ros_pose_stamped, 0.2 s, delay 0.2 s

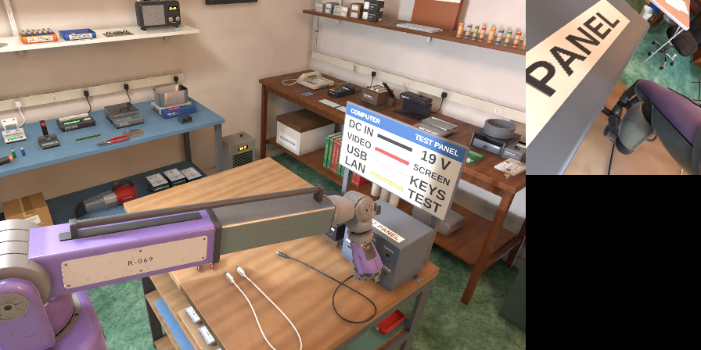R 812 -157 43, 9 37 -92, -2 -93 -37, 0, tips 18 38 104, 19 55 103, 7 33 70, -8 29 64, -17 31 56. Base. Camera 107 -634 825, 51 69 -50, 81 -58 2
pose: {position: {x: 0.8122, y: -0.1572, z: 0.0427}, orientation: {x: -0.981, y: 0.019, z: -0.042, w: 0.189}}
gripper: {position: 0.0000}
thumb: {thumb_x: 0.0183, thumb_y: 0.0383, thumb_z: 0.1042}
index: {index_x: 0.0193, index_y: 0.0554, index_z: 0.1034}
middle: {middle_x: 0.0067, middle_y: 0.0326, middle_z: 0.0697}
ring: {ring_x: -0.0082, ring_y: 0.0289, ring_z: 0.0640}
little: {little_x: -0.0174, little_y: 0.0312, little_z: 0.0565}
base: {forward: 0.0000, left: 0.0000, turn_left: 0.000}

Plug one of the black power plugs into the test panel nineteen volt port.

pose: {position: {x: 0.8283, y: -0.1568, z: 0.0440}, orientation: {x: -0.980, y: 0.001, z: -0.043, w: 0.193}}
thumb: {thumb_x: 0.0205, thumb_y: 0.0581, thumb_z: 0.0862}
index: {index_x: 0.0236, index_y: 0.0382, index_z: 0.0902}
middle: {middle_x: 0.0067, middle_y: 0.0328, middle_z: 0.0693}
ring: {ring_x: -0.0087, ring_y: 0.0292, ring_z: 0.0628}
little: {little_x: -0.0164, little_y: 0.0303, little_z: 0.0574}
base: {forward: 0.0002, left: 0.0000, turn_left: -0.001}
